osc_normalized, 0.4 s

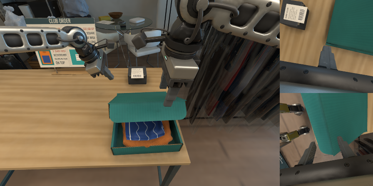R 376 -71 1080, 6 8 -100, 100 4 6, 57. L 582 131 993, 26 -36 -89, -96 -6 -26, 0. Base. Head 0 42. Camera 124 0 1307, 74 0 -67, 0 -100 0

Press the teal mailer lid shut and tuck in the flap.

[0.017, 0.223, -0.159, -0.107, 0.006, 0.009, -0.03, 0.194, -0.193, -0.091, 0.118, 0.008, 0.033, 1.00, 0.000, 0.000, 0.000, 0.000, 0.000]
